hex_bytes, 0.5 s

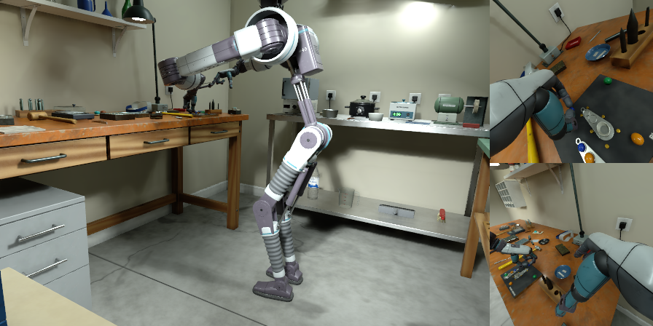R -173 -36 2506, -15 79 -59, -99 -10 12, 84, tips 21 -14 152, 21 127 153, 9 55 93. L -354 152 2195, -3 100 3, 61 4 -79, 0, tips 24 -44 134, 27 -70 136, 9 -54 85. Base. Camera 1069, 1 21 98, 100 -4 0

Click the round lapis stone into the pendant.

80080080080080080049A80080080080080080080080080080380A7BE800800800FFF7FE81980F7FD7EB8088017F27CB800800800
